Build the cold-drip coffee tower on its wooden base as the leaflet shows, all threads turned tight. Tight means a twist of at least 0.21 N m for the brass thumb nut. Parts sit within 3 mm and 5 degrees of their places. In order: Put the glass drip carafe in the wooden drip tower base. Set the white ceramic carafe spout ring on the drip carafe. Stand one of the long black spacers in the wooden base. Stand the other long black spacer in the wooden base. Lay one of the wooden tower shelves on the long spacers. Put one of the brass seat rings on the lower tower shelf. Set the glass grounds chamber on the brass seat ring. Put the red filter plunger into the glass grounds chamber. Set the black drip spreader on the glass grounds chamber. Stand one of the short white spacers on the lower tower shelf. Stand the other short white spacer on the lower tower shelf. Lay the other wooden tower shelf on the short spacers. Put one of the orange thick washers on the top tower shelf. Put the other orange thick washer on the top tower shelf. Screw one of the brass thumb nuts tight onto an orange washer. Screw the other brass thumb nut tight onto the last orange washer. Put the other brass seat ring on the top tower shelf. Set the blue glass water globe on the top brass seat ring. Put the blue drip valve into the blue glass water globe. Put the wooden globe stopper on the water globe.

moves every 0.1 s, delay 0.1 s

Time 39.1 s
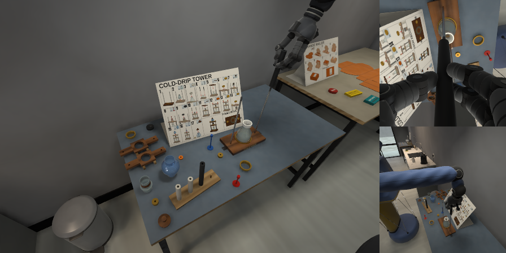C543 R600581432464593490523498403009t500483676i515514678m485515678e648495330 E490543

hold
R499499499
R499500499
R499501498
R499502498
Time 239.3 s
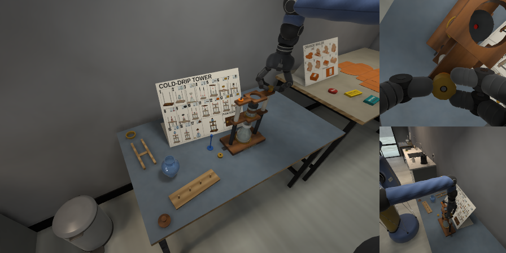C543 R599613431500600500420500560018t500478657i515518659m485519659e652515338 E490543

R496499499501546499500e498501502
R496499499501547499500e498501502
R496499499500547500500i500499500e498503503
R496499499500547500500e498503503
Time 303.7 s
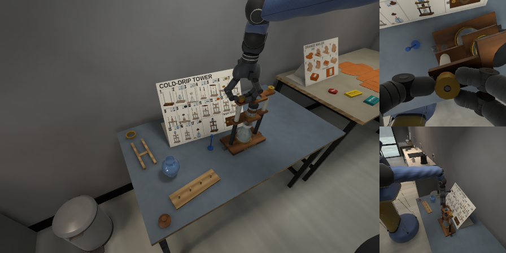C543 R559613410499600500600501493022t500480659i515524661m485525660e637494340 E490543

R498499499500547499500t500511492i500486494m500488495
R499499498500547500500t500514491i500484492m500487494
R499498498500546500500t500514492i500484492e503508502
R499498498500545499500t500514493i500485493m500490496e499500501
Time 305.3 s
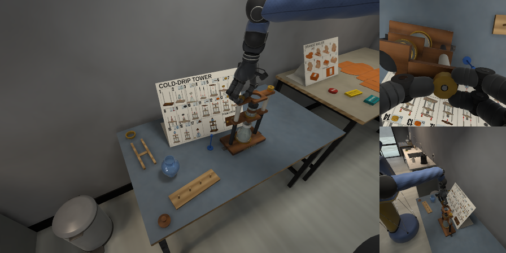C543 R560613411500600500414500449016t500479658i515519660m485518658e640502342 E490543

R496498497501515500500e500502501
R496498497501515500500
R496498497500515500500
R496499497500515499500
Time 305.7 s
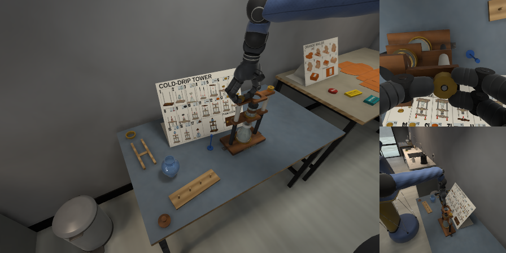C543 R560613411500600500404500470016t500479658i515519660m485518659e640503342 E490543

R495499497500515499500
R495498497500515500500
R496498497500516500500
R496498497500516500500e499502501
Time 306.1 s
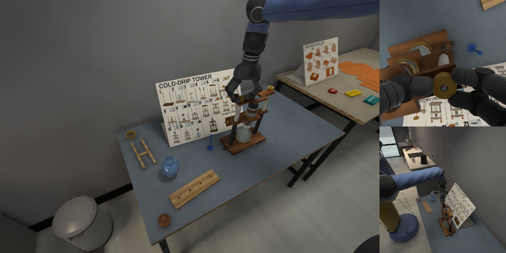C543 R560613411500600500400500494016t500479658i515519660m485518659e641504342 E490543

R495498497500515500500
R495498497501515499500
R495499498501515499500t500511495i500493497m500498499
R495498498500515500500e498500502
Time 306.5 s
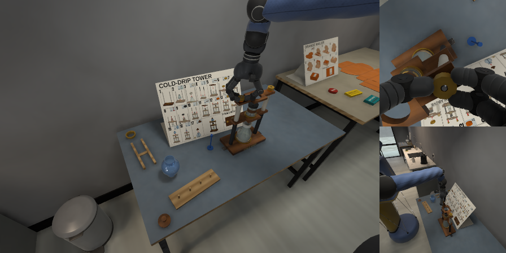C543 R560613410500600500402500518016t500479658i515518659m485518659e641504342 E490543

R495498498500515500500e497492499
R495499498501515500500e495491499
R495498498500515500500e498497500
R495498498500515500500e499502502
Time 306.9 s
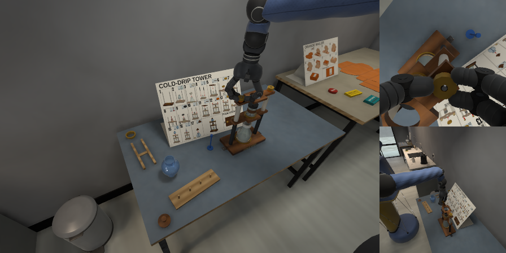C543 R560613410500600500409500541016t500479658i515518660m485518659e640501342 E490543

R495499498500515499500
R495498498500515499500
R495498498500516500500
R495499498501516500500
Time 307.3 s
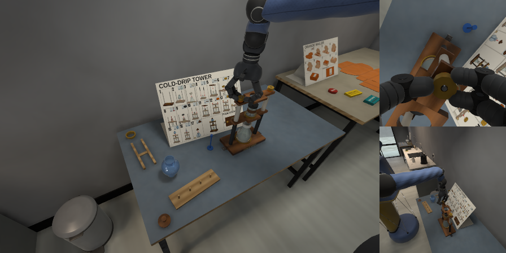C543 R560613410500600500421500561016t500479658i515518660m485518659e640503342 E490543

R495499498501515499500i500494497
R495498498500515499500e499502502
R495498498500515500500e498502502
R495499498500515500500e499503502
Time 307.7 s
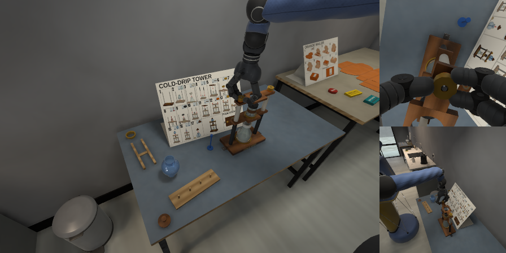C543 R560613410500600500438500578017t500479658i515518660m485518659e641504342 E490543

R495498498500516500500
R495498499500516499500
R495499499500516499500
R495498499501513499500
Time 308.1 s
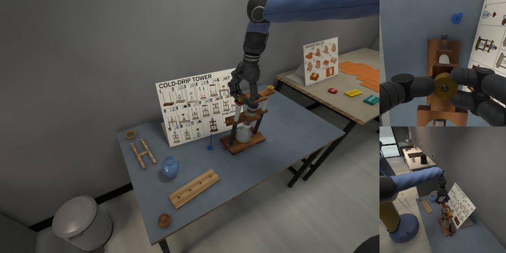C543 R560613410500600500458500591017t500479658i515519660m485519659e641505342 E490543

R495498499501509500500e498498501
R495499499500507500500e495494501
R496498499500506500500e496496501
R496498500500505499500
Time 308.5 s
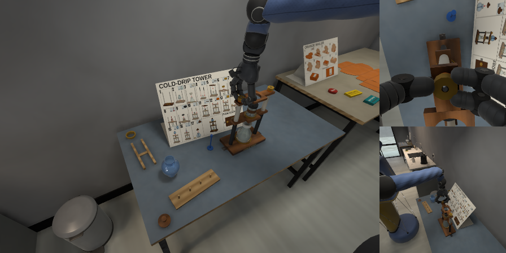C543 R560613410500600500471500596017t500479658i515519660m485520659e641503342 E490543

R496499500500505499500t500512494i500493497m500494498
R496498500500505500500
R496498500500505500500
R497499500500505500500
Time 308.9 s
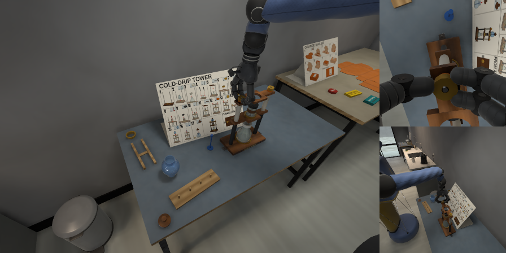C543 R560613410500600500478500598017t500479658i515518660m485521659e641504342 E490543

R497499500500505500500
R497498500500506499500
R497498500500506499500
R497499500500507500500
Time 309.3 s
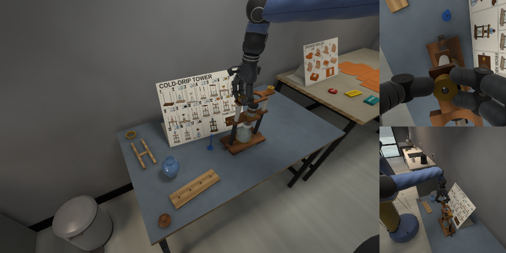C543 R559613410500600500487500599017t500480658i515517659m485521660e641504343 E490543

R498498500500511500500t500511494i500496498
R498498500500514500500
R498499499500515500500e500502501
R499499499500513500500
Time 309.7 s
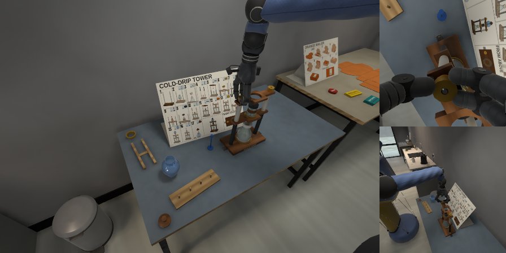C543 R559613410500600500504500600016t500480658i515516659m485522660e641505343 E490543

R499498499500507500500i500499499m500491497
hold
hold
R500499499500498500500t500505497m500494498
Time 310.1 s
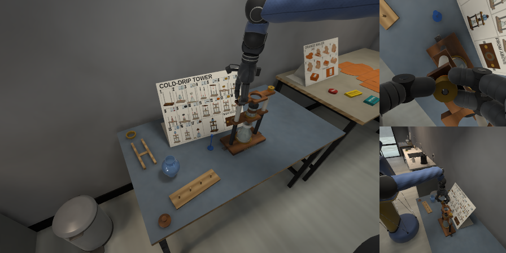C543 R559613410500600500513500599016t500481658i515516659m485523660e641505343 E490543

R500499499500495500500t500501500i500499500m500499500
R500499499499490500500t500499500i500501500m500501500
R500499499499482500500t500497500i500503500m500503500
R501499499500469501500t500496500i500504500m500504500e499497499
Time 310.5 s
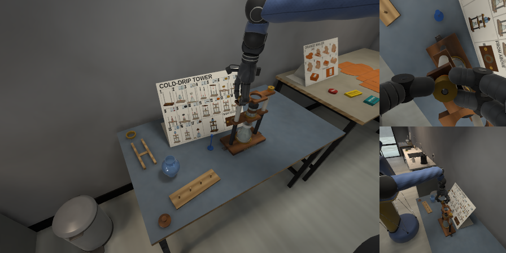C543 R559613410500600500501500600019t500479658i515517659m485524660e641505343 E490543

R501498499500457501500
R500498499500452500500t500498499m500500499e498494499
R500499499500452500500m500498500
R499498499500452500500i500503500e497494499
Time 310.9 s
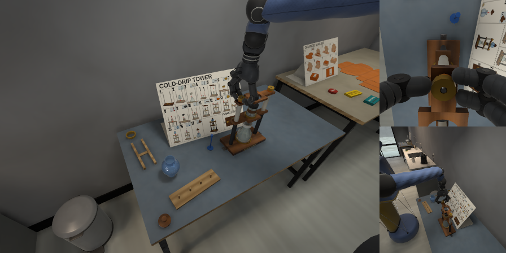C543 R560613410500600500441500581026t500475658i515520659m485527660e640502342 E490543

R500498499500451500500t500500501i500503500
R499498500500451500500t500500501i500503500m500499500e496493499
R499499500500452500500
R499498500500452500500e496492499
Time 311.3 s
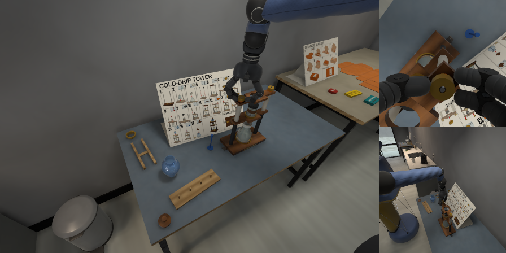C543 R560613410500600500402500521027t500474658i515523659m485525660e638498341 E490543

R499498500500452500500t500501500
R498498499500462500500
R499499498500482500500
Rt500502499
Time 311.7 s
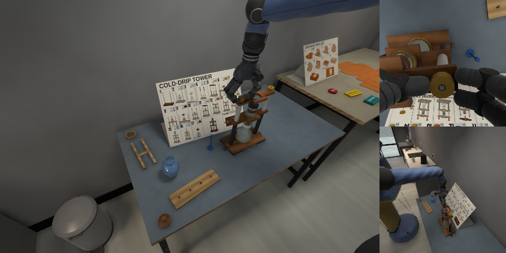C543 R560613411500600500408500461027t500474659i515523660m485525660e637495341 E490543

R499498499500500500500
hold
hold
R499498498500504500500t500500501i500496501m500495500e500500500
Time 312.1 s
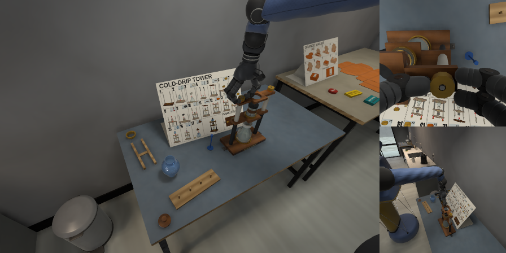C543 R560613411500600500408500460027t500475658i515523660m485525660e637495341 E490543

R499498498500507500500
R499498498500511500500i500496500m500495500
R499498499500514500500i500496500m500495500
R499499498500516500500t500505498i500497499m500498499
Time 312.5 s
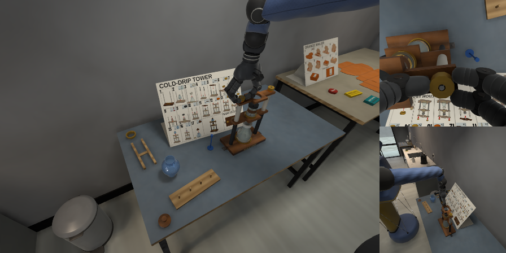C543 R560613411500600500403499475023t500474659i515519660m485519660e638496341 E490543

R499499498500516499500t500511495i500494497m500494497
R499499498500515499500t500514492i500491495m500493495e500503502
R498498498501515500500t500514492i500491495m500491495
R497497498501516500500i500491495m500491495
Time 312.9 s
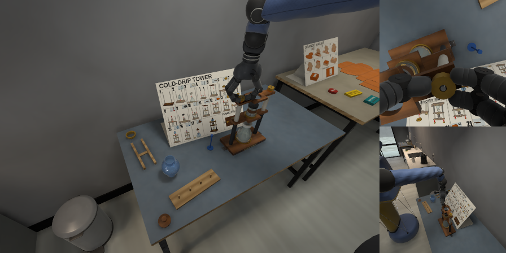C543 R560613410500600500400500498018t500477658i515517659m485518659e638497341 E490543

R498497498500516500500t500515492i500489495m500489495
R498497498500515500500t500515493i500490496
R497497499500515499500t500514494i500491496m500489496e499502502
R497497499500516499500t500512495i500492497m500490496
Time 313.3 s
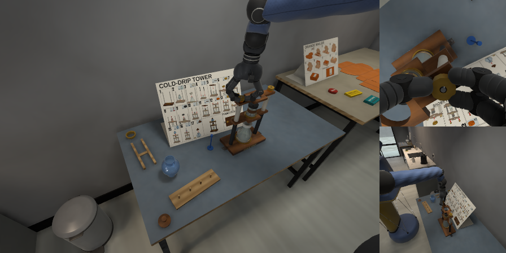C543 R560613410500600500402500522015t500478658i515515659m485518659e639498341 E490543

R497497499501515500500i500494497
R498498499501511500500t500511496i500495498m500491497
R498498499500508500500t500510496i500496498m500492497
R498498499500506500500t500508496i500497498m500493497
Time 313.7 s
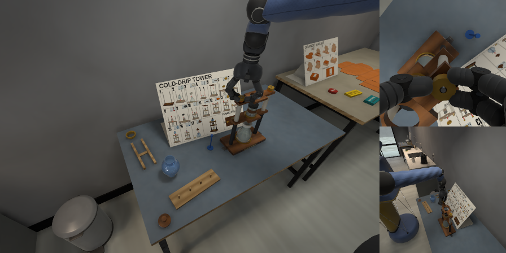C543 R560613410500600500407500538016t500478658i515514659m485518659e639500341 E490543

R499499499500498500500
hold
Rt500508496
hold
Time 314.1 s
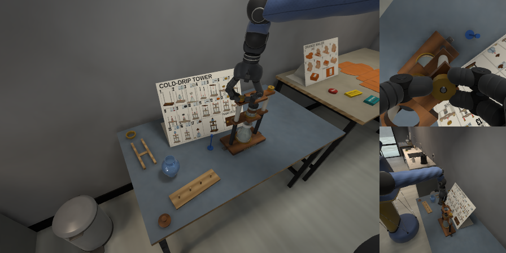C543 R560613410500600500407500536017t500477659i515515659m485518660e640500341 E490543

hold
Rt500505498i500498499m500495498
R498498499t500501500i500499500m500499500
Rt500499500i500501500m500501500
R498498500t500498500i500503500m500502500
R498494499t500497500i500504500m500504500
R498488499t500495499i500509500m500507500
R499480499t500492500i500512500m500508500
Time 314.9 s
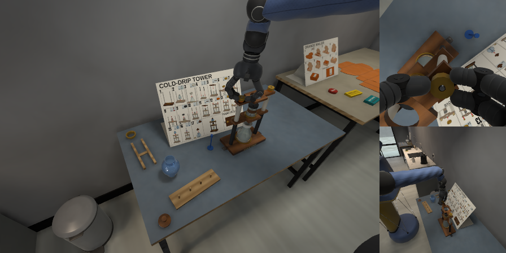C543 R560611410499600500407500536025t500473659i515519659m485522660e640499341 E490543

R499476498t500494499
R499479498t500498500m500504500e498491496
R499485499t500501500
R499491499
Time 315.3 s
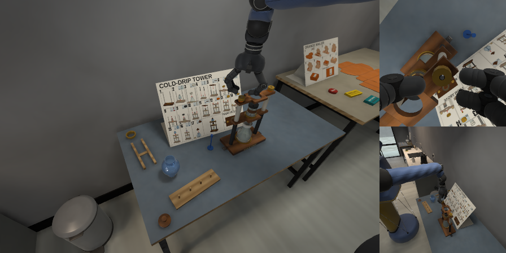C543 R560603410500600500407499536038t500468658i515529659m485528660e639495339 E490543

R499496499
hold
hold
hold
hold
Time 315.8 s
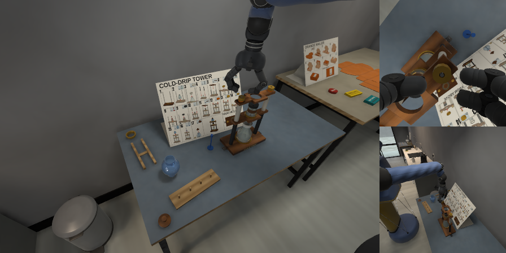C543 R560602410500600500407500536037t500469658i515529659m485529660e639494339 E490543

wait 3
Rt500498503i500502503m500503503
Rt500487512i500515513m500515513
Rt500465520i500537520m500538520
Rt500452516i500547516m500547516
Rt500457507i500541507m500541506
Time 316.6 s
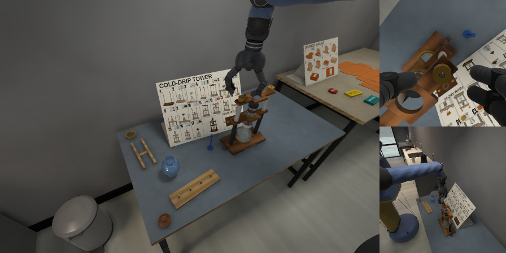C543 R560602410500600500407500536102t500438678i515563679m485563679e639494339 E490543

Rt500475500
Rt500485497i500514498m500514498
hold
hold
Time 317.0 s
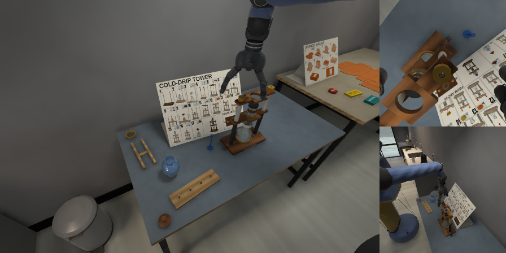C543 R560602410500600500407500536152t500409677i515589679m485589678e639494339 E490543

hold
R496489499t500509500i500492500m500492500
R491482500t500513500i500488500m500488500
R481484501501499500500t500512500m500489499
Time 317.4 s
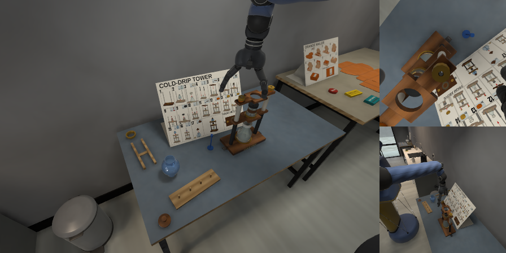C543 R558598410500600500407500536144t500416677i515583679m485583679e638493339 E490543

R469491503t500509499i500490499m500490499
R456501505t500507500i500490500m500489500e466495522
R445510507t500506500i500489500m500488500e458498527
R441517507500499500500t500506500i500489500m500488500e456505530
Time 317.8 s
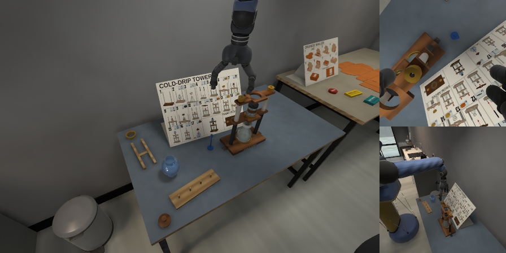C543 R541599413500600500406500535121t500426677i515570678m485569678e624490347 E490543

R441521507t500507500i500489500m500489500e456510530
R441521506t500507500i500489500m500488500e455511528
R441521506501499501500t500508500i500489500m500488500e453513527
R442522507t500508500i500489500m500488500e452515525
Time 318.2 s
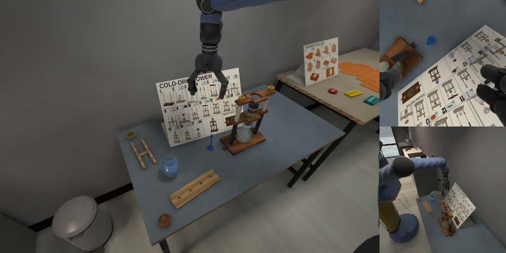C543 R515609416500600500406501534099t500434677i515557678m485555678e603494359 E490543

R441523507t500509500i500489500m500495500e450517524
R441523507t500509500i500495500m500495500e449519522
R441522508501499501500t500509500i500495500m500496500e448519519
R442522508t500509500e446521517
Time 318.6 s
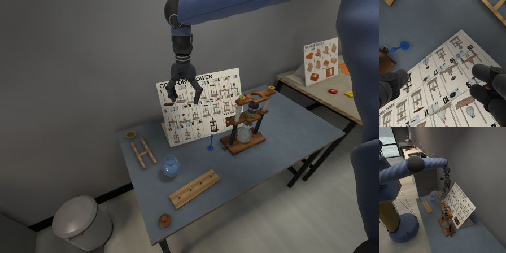C543 R490619420500600500406500533081t500445677i515548678m485548678e580500368 E490543

R442522507501499500500t500501500i500496500m500497500e445522515
R442524507t500509499i500490499m500490499e444524513
R442525507t500502500i500498500m500499500e444526510
R443527507t500512499i500494499m500493499e444528507
